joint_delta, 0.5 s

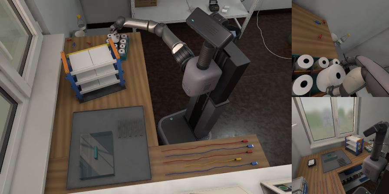R joints 139 91 44 58 -117 -63 44, 367 -712 120, 0 0 -100, 32 -95 0, 53, tips 12 6 105, 20 72 105, 5 72 105, -9 36 47. Torso joints 702. Base. Camera 619 578 1207, -20 -50 -84, -93 37 0

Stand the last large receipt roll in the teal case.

R494504494509498508512485t500518499i499490499m500490498r500500500
